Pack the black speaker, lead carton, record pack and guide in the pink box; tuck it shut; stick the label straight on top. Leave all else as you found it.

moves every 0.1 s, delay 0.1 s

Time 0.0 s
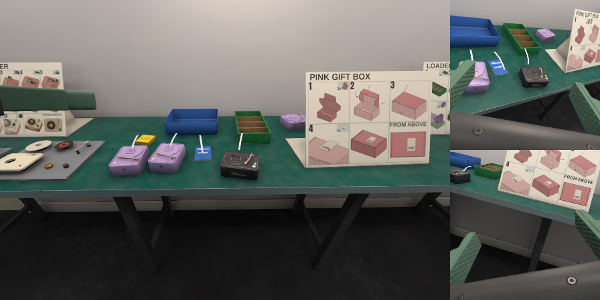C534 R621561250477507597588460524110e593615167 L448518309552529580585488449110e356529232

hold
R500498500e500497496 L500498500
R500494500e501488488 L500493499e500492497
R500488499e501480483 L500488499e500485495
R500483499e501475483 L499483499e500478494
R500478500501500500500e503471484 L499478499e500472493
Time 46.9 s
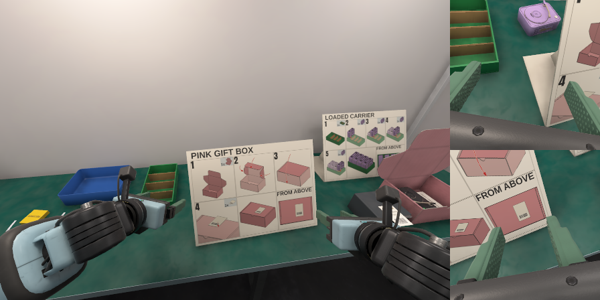C534 R567597321502557582600500498049e631583237 L460597334518557580597500477098e382593265

B497529494
B497528495
B497527495
B497526495
B497525496
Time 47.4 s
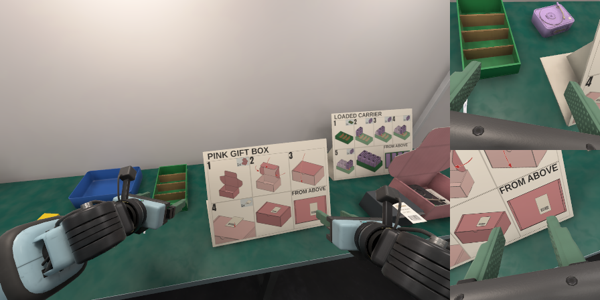C534 R567597321502557582600500498049e632582237 L460597334518558580597500477098e383593265

B498523496
B498522496
B498521496
B498520496
B498519497
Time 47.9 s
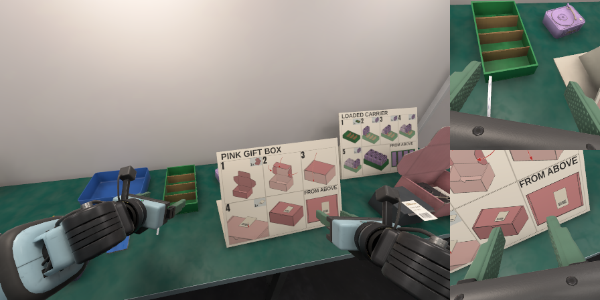C534 R567597321502558582600500498049e632582237 L460597334518558580597500477098e382593265

B498517497
B498516497
B498515497
B498514498
B499512498
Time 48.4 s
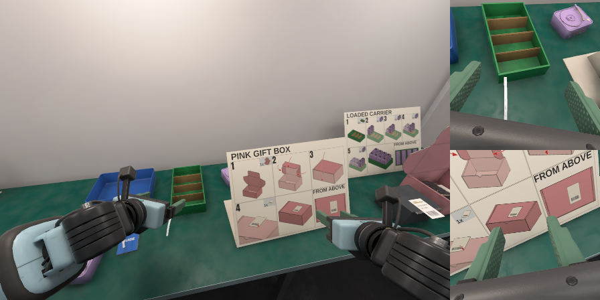C534 R567597321502558582600500498049e631582237 L460597334518558580597500477098e382593265

B499510498
B499509498
B499508498
B499507499
B499505499
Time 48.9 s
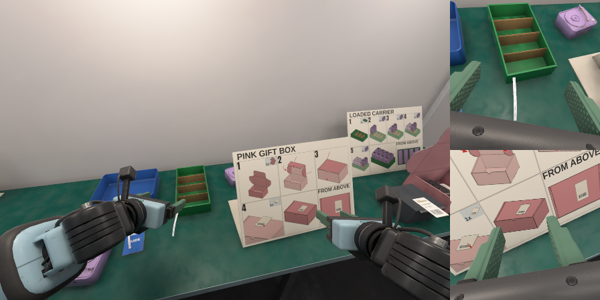C534 R567597321502558582600500498049e631582237 L460597334518558580597500477098e382593265

B500504499
hold
hold
hold
hold
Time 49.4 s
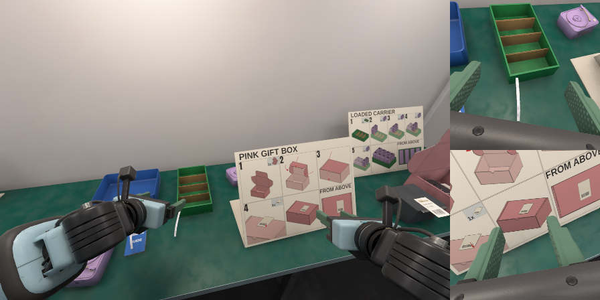C534 R567597321502558582600500498049e631582237 L460597334518558580597500477098e381593265

L486504500499499500500
L470509501497498500497
L456514502495497500500
L447517502495496501497
L442518502494496501500
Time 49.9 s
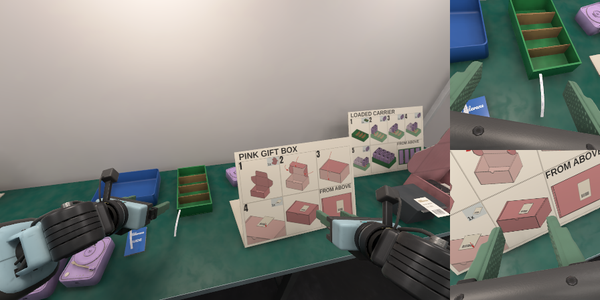C534 R567597321502557582600500498049e631582237 L441603335514562577598500482092e368582254

L441518502494496501497
L440518502494496501500
L442517502494496500500
L441518503494496501500
L441518502494496501495
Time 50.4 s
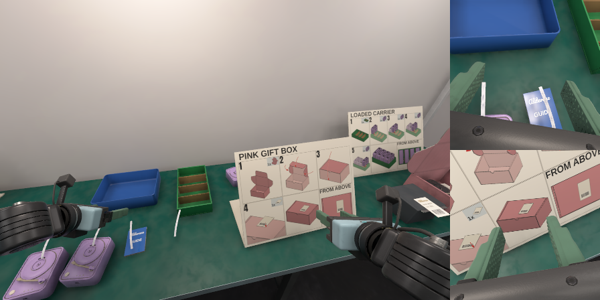C534 R567597321502557582600500498049e631582237 L409613336508571570599499489089e356555240

L441518502494495501500
L441517502494495501500
L441517502494496501500
L445516502495496501497
L455514501496497501500
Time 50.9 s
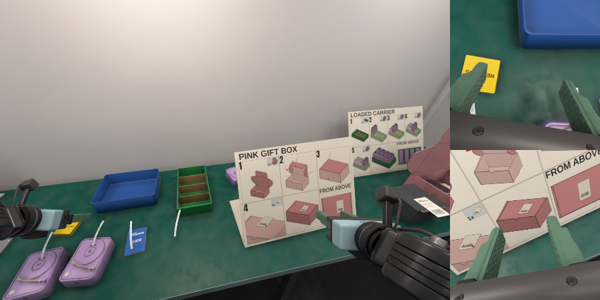C534 R567597321502558582600500498049e631582237 L377623337502578563600500498081e355544238

L467510501497497501500
L483505501
L496502500
hold
hold
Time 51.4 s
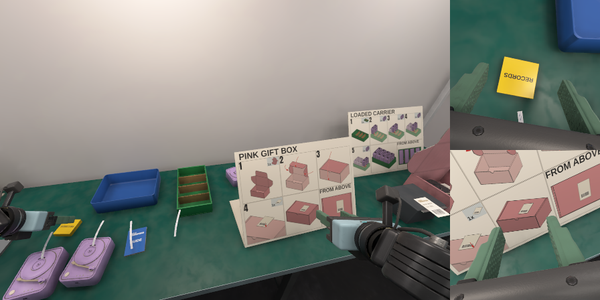C534 R567597321502558582600500498049e631582237 L368626338500580561600500500081e355544238

L499509509499500500496
L497520516
L497527514500500500496
L499526509
L500521504
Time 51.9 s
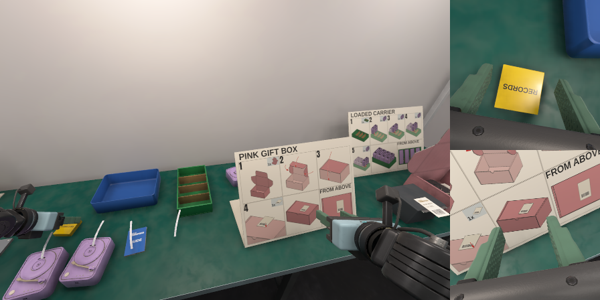C534 R567597321502558582600500498049e631582237 L367636343500580560600500500073e357561240

L500514501
L500507500
hold
L500500500500499500497
hold
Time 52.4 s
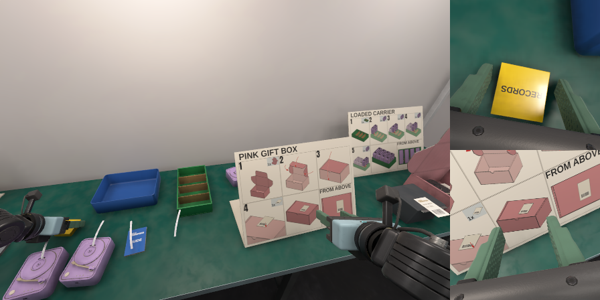C534 R567597321502557582600500498049e631582237 L367640343499580560600500501070e357564240

L500500500500500500496
hold
L499500500500500500496
hold
L500500500500500500496
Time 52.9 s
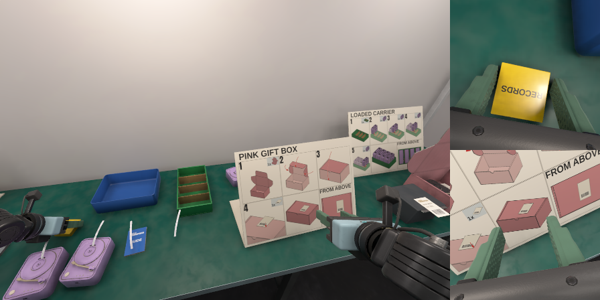C534 R567597321502558582600500498049e631582237 L367640343499580560600500501062e357564240

hold
L500500500500500500496
hold
L500500500500500500496
hold
L500500500500500500496
hold
L500500500500500500506
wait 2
L500486500
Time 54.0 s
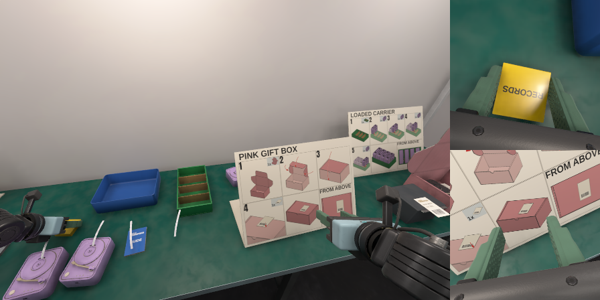C534 R567597321502558582600500498049e631582237 L367640343499580560600500501054e357564240

L502471499
L513462497501501500500
L526463495502502500500
L541471492504504499500
L554481489506505499500
